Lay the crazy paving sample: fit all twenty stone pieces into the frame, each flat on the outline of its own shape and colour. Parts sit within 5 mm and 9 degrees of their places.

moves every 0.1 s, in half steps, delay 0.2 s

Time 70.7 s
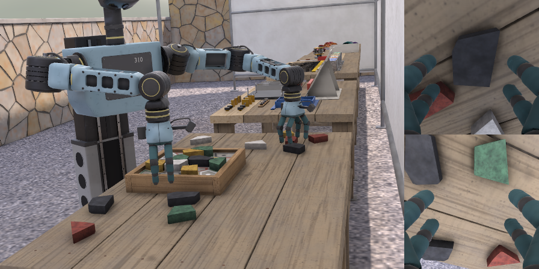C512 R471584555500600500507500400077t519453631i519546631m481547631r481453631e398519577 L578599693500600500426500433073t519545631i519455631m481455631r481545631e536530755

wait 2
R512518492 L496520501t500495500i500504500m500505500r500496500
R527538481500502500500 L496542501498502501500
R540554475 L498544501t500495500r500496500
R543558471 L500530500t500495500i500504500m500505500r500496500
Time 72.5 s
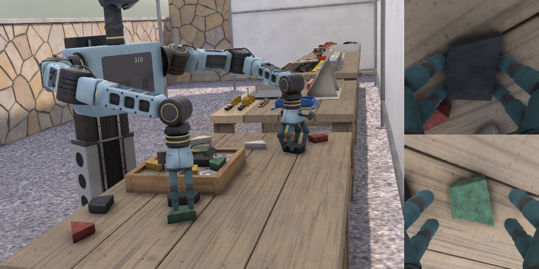C512 R483599548500600500506500400077t519453631i519546631m481547631r481453631e416528583 L578606692500600500425500434052t519534631i519465631m481465631r481531632e536531754

L498476501t500493499r500490498
L496452499r500490498
L491428497500504500500
L482414491500512500500
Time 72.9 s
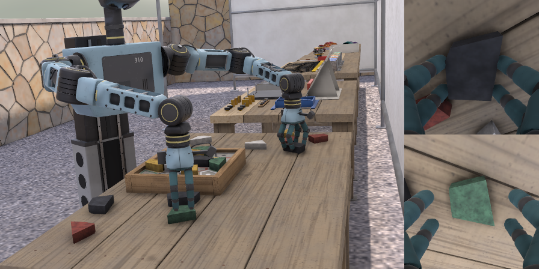C512 R483599548500600500506500400077t519453631i519546631m481547631r481453631e416528583 L578603692500600500425500434048t519532631i519467631m481467631r481530631e536531755

L472418486500532500500
L462430479500552500500
L452448474500568500500
L444458470500574500500
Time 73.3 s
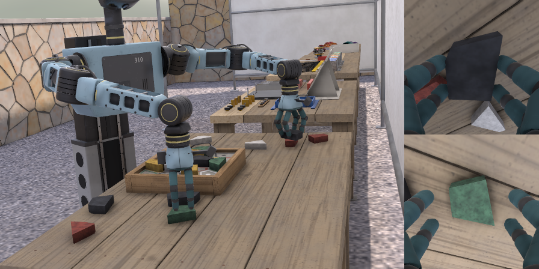C512 R483599548500600500506500400077t519453631i519546631m481547631r481453631e416528583 L574590690500600500416500446048t519532631i519467631m481467631r481530631e535528756

L438470465500578500500
L436478464500578500500e509496489
L435486462501578502500
L434490464501578502500
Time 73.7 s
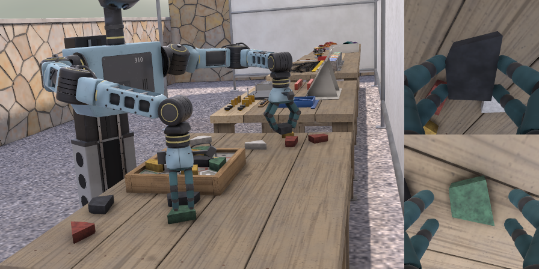C512 R483599548500600500506500400077t519453631i519546631m481547631r481453631e416528583 L565585685500600500401500487048t519532631i519467631m481467631r481530631e536528756

L433494463501578502500
L433496463500578500500
L433498463498578501500
L433498463498578501500
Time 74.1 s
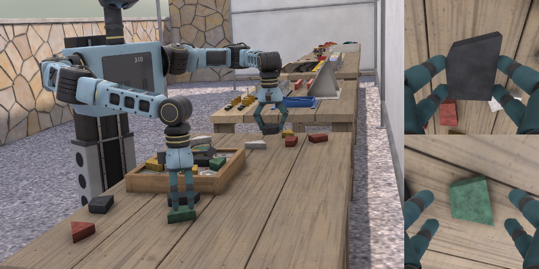C512 R483599548500600500506500400077t519453631i519546631m481547631r481453631e416528583 L554584678500600500405500533048t519532631i519467631m481467631r481530631e537528753

L434498464501578502500
L434498464501578502500
L433498463501578502500
L433498463500578500500
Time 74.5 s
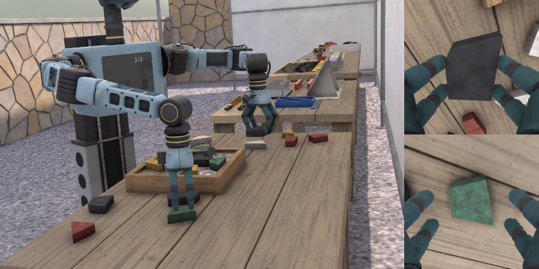C512 R483599548500600500506500400077t519453631i519546631m481547631r481453631e416528583 L544584672500600500430500571048t519532631i519467631m481467631r481530631e539530749

L433498463500578500500e514510453
L433498463500578500500e514508453
L433498463500578500500
L434500464501578502500
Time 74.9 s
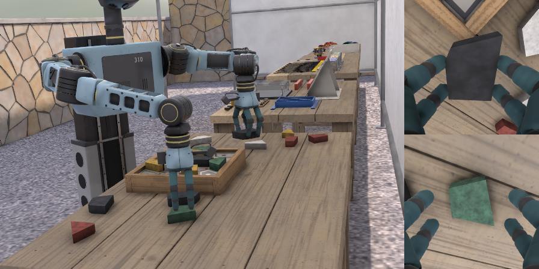C512 R483599548500600500506500400077t519453631i519546631m481547631r481453631e416528583 L533584666500600501469500595048t519532631i519467631m481467631r481530631e541532742

L434500464501574502500
L436502464499568503500
L442506468498550501500
L452510474498530501500
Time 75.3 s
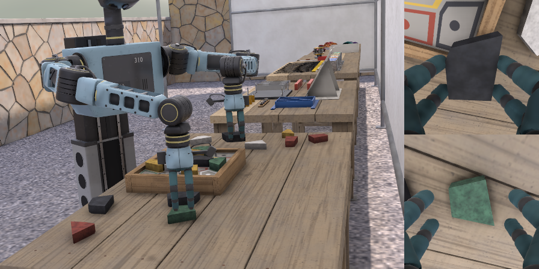C512 R483599548500600500506500400077t519453631i519546631m481547631r481453631e416528583 L522584660500600501512499599048t519532631i519467631m481467631r481530631e543535733

L467508483
hold
hold
hold
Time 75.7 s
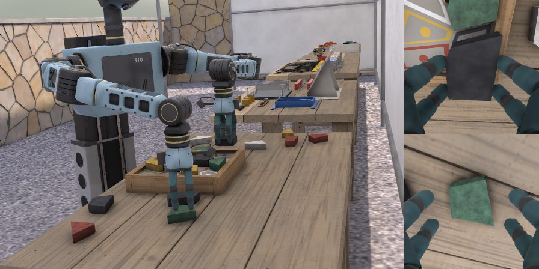C512 R483599548500600500506500400077t519453631i519546631m481547631r481453631e416528583 L516586656500600500525500597048t519532631i519467631m481467631r481530631e543537727

hold
hold
hold
R496500499 L501498502
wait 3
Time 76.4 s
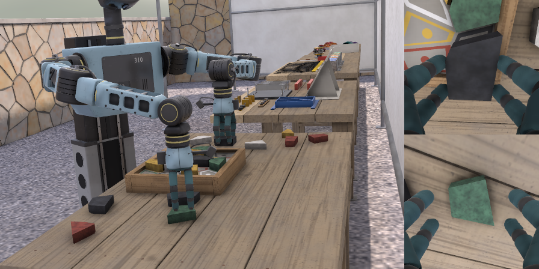C512 R482599548500600500506500400077t519453631i519546631m481547631r481453631e416528583 L516586656500600500525500597048t519532631i519467631m481467631r481530631e543537727

R497522503500498500500t500505500i500495500m500495500r500504500 L496504501500502500500t500494499i500510498m500509499r500492499
R497542503500496500500 L494514502t500495499i500509499m500508499
R497544503t500505500i500495500 L494528502r500493499
R499528503t500505500i500495500m500495500r500504500 L496540501t500496499i500508499m500507499r500493499
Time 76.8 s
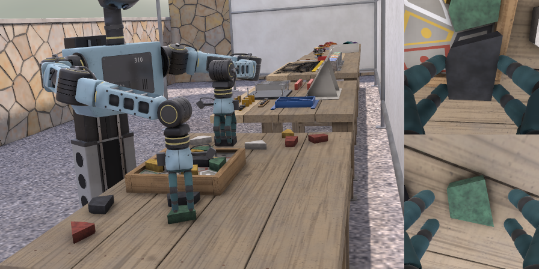C512 R482602548500600500507500400071t519457631i519544631m481544631r481455631e416530583 L516587656500600500526500597048t519532631i519467631m481467631r481531631e543537727

Rt500505500i500495500m500495500r500504500 L497538503r500494499
R497502503t500505500i500495500m500495500r500504500 L497530503
Rt500505500i500495500m500495500r500504500 L497516503i500507499m500506499
R496500501t500505500i500495500m500495500r500504500 Lt500496500
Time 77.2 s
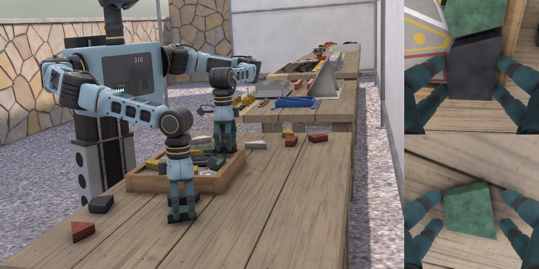C512 R483605548500600500508500400060t519462631i519538631m481539631r481459631e417531584 L516594656500600500526500597049t519532631i519467631m481467631r481531631e542539728

Rt500505500i500495500m500495500r500504500
Rt500501500i500495500m500495500r500505500
Rt500499500i500495500m500495500r500505500
Ri500495500m500500499r500505500
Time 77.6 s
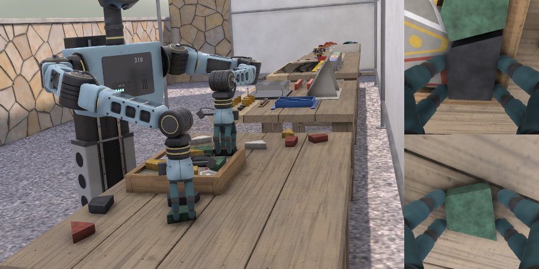C512 R482606548500600500508500400051t519466631i519533631m481534631r481463631e417532584 L515595656500600500526500597049t519532631i519467631m481467631r481531631e542540728

Ri500495500m500501500r500500499 L498498501t500498500i500503500m500503500r500497500
Ri500495500 L498496501t500500499i500501500m500500501r500501500
Ri500495500r500499500 L498480501t500502500i500498500m500498500r500502500
Rt500502500i500498500m500497500r500503500 L499454503t500504500i500496500m500496500r500504500
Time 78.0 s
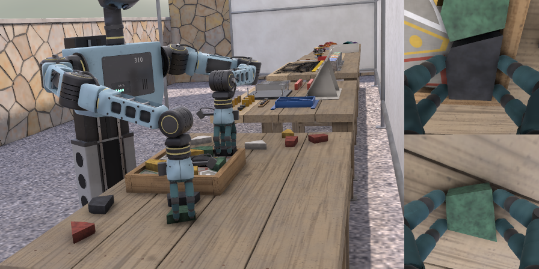C512 R482606548500600500508500400047t519465631i519528631m481535631r481464631e417532584 L515595656500600500526500597050t519533631i519467631m481466631r481531631e542540728

Rt500505499i500493498m500492499r500509499 L513444521500496500500t500507501i500493500m500493500r500509500
Rt500508499i500491497m500489498r500512498 L537456557502486499500t500506500i500494500m500495500r500508500
Ri500490497 L560476590500472500500r500505500
Rr500510499 L573492611500458500500
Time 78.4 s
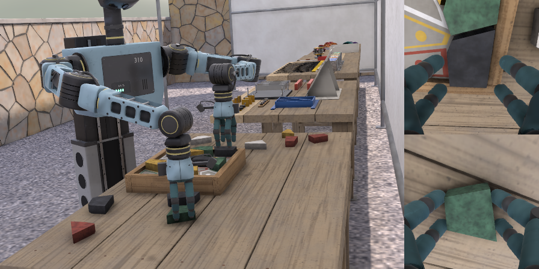C512 R482606547500600500508500400044t519466631i519526631m481533631r481465631e417532584 L518587659500600500524500597061t519539631i519461631m481461631r481538631e543536732

L577496616500448500500
L577498616502444499500
R496486501r500510499 L577498616502444499500
R496464501 L577500616502444499500
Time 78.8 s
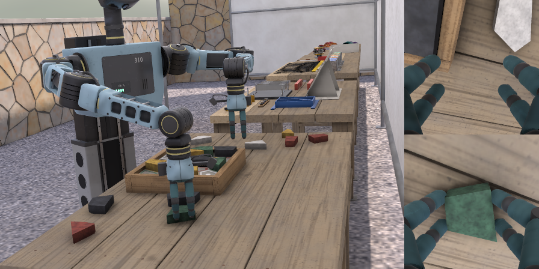C512 R482606548500600500508500400043t519467631i519526631m481533631r481465631e417532584 L531586678500600499497501600064t519540631i519460631m481460631r481540631e536529754

R495436504 L577498616502444499500
R495410510500502500500 L577498616502444499500e433462574
R488402523500514500500 L577498616502444499500e437470560
R481410540500534500500 L577500616502444499500e444476547
